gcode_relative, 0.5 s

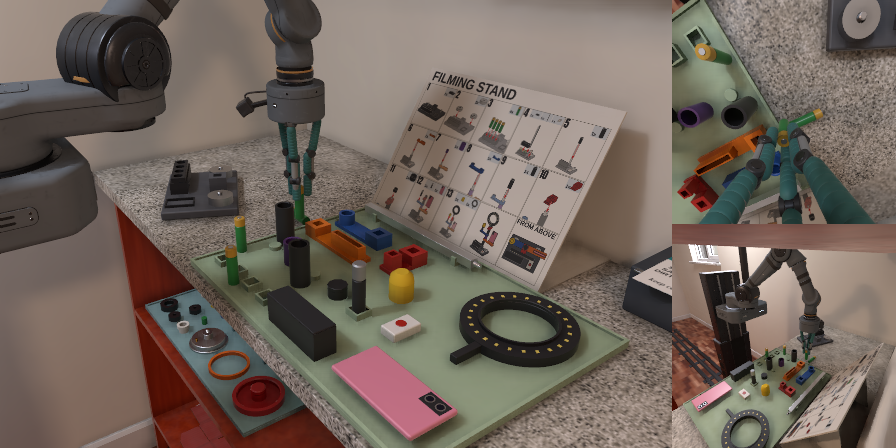R 542 91 960, 0 0 -100, -24 97 0, 17. Camera -2 -810 1386, 52 74 -43, 82 -57 -1

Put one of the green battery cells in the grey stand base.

G91 G1 X-0.1 Y-0.2 Z10.3 A0.0 B0.0 C0.0 S13.0
